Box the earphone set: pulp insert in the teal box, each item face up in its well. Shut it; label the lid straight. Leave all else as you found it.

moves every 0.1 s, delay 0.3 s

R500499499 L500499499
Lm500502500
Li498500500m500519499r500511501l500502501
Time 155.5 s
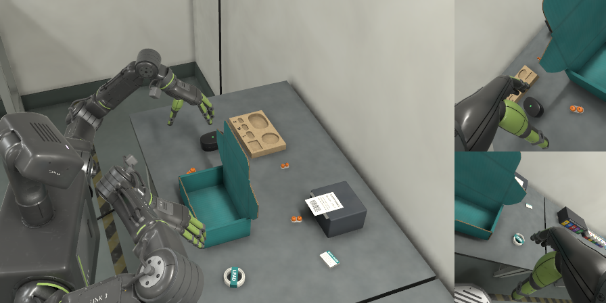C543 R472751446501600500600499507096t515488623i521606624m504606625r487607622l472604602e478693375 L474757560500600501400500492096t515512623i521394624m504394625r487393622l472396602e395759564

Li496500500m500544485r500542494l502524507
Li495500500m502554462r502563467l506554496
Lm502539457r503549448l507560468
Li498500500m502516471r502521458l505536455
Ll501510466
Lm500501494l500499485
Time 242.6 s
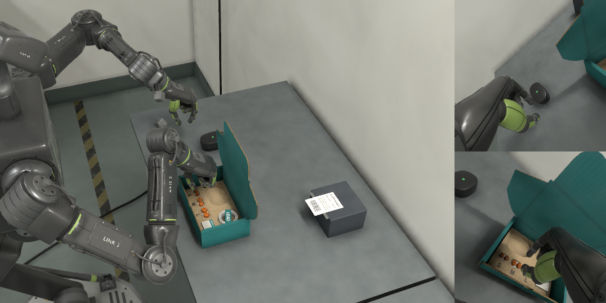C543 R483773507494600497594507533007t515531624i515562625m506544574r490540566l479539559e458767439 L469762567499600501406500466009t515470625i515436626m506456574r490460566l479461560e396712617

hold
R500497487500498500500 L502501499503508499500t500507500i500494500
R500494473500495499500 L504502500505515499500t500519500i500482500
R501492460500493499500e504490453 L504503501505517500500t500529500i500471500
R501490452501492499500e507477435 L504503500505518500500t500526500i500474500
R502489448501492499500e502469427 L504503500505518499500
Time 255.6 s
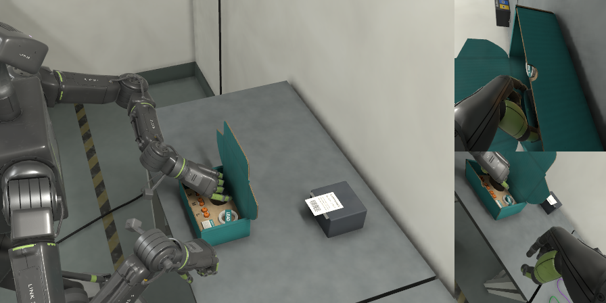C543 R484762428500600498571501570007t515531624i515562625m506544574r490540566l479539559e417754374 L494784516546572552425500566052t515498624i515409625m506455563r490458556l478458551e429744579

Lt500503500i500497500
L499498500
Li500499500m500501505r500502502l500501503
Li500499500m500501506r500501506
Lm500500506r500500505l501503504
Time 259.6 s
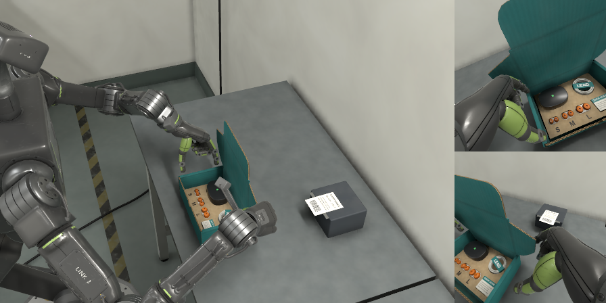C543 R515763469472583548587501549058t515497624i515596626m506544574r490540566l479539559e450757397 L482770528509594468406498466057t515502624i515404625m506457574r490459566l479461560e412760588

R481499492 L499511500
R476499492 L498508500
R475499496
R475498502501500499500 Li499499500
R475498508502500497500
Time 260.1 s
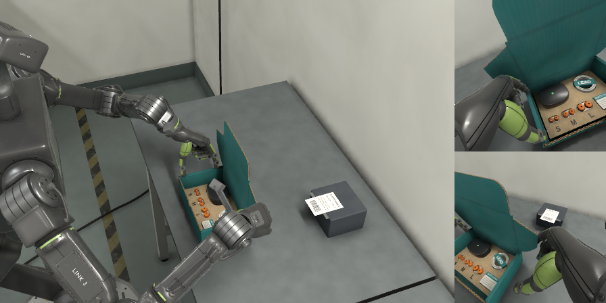C543 R510763467472583548587501549058t515497624i515596626m506544574r490540566l479539559e447757393 L482774528511594469406500466057t515502624i515404626m506457574r490459566l479461560e409762589

R476499514502499494500i501495501 L498508500
R479501518503499490500i502495501
R484502522505499487500
R489502524506499486500i503495501
R495502526505499486500 Li501498499
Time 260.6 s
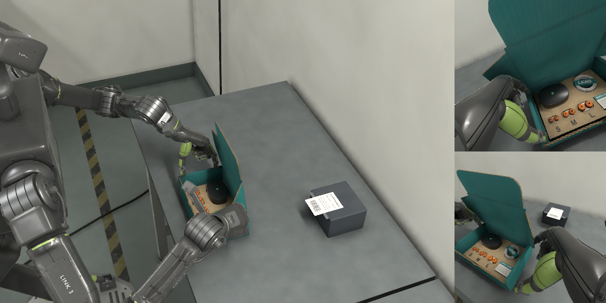C543 R498763469477583550587495549060t515497624i513599625m506544574r490540566l479539559e438759387 L482774528512594469406500466057t514503624i514404626m506457574r490459566l479461560e409762589

R501502526505500486500i503498500
R507501524505500487500
R508501519503499490500i501503500
R501499502500500500500
R493498484497500510500i500504500e500491489 Li499499500
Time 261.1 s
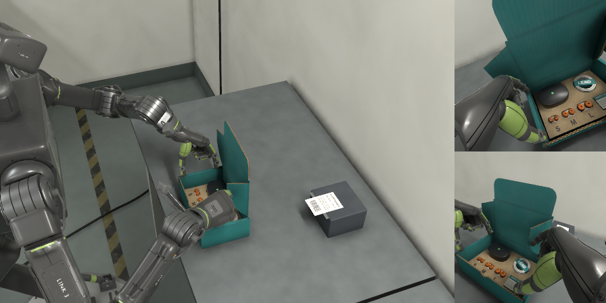C543 R494764481498582558582469547056t515497624i516592626m506544574r490540566l479539559e431768391 L482774528511594469406500466057t515502624i516404625m506457574r490459566l479461560e409762589

R494497474495500515500i500504499 Lt499501500
R500497472494500516500i499503499
R509497474493501516500i499503499
R514499480492502515500 Li499499500
R511505495489505509500i499500500
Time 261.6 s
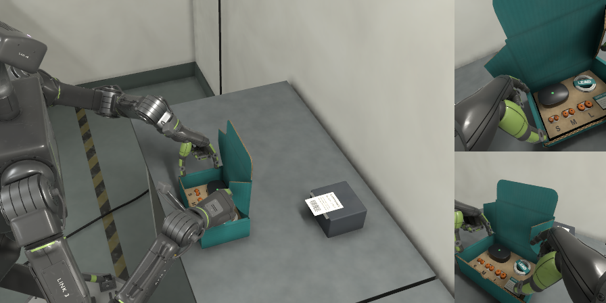C543 R494764479494582557584473548058t515497624i516595626m506544574r490540566l479539559e432767390 L482774528511594468406500466057t516502624i516403625m506457574r490459566l479461560e409762589

R506512509486508502500 Lt499501500
R504514516485510498500i500499501 Lt499501500i499499500
R504514516486510497500
R502515513490506498500i500499500
R500516509495503499500
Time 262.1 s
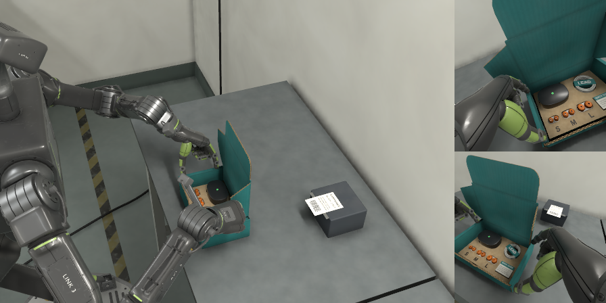C543 R498767472481588543590499543059t515497624i515597625m506544574r490540566l479539559e441759389 L482774528511594469406500466057t515503624i515404625m506457574r490459566l479461560e409762589

R499515504 Li498498500
R499512502
Ri501500500
R499508501 Lt500498500i500502500
L500508501t500491501i501510501m500500498r500500498l500499498
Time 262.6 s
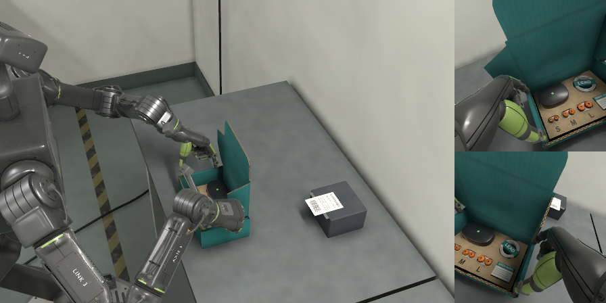C543 R500775476489594531595501532058t515497624i515596625m506544574r490540566l479539559e444762395 L482774528511594469406500466057t515502625i515404626m506457574r490459566l479461560e409762589

Rt499501500 Lt500483501i501517501m500500497r500500497l501500497
L500506501m500500497l501500497
L498497505499501501500t499487501i500513501m500500497r500500497l501499497
Ri499501501 L496488512497502501500t498497500i499506500m500500497r500500497l501500497
L495484523492505499500t499514499i499488499m500500504r500500502l500500502
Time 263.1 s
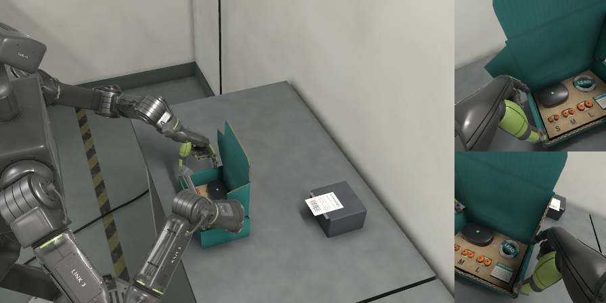C543 R500775476489594531595500532058t516497624i516596625m506544574r490540566l479539559e444762395 L482774528511594468406500466054t516500625i516405626m506457572r490459564l479461558e409762589

Ri499502500 L494486531488508497500r499500505l500501503
Rt499503501i500501500 L495491529489508496500i500491499e467495527
Rt500509501i500495500m500500498r500500498l500500499 L498496515494504498500t500503499l500500502
Rt500515501i500489501m500500497r500500497l500500497 Lr500500501
Rt501522501i501481501m500500497r500500497l501500497 L501500499
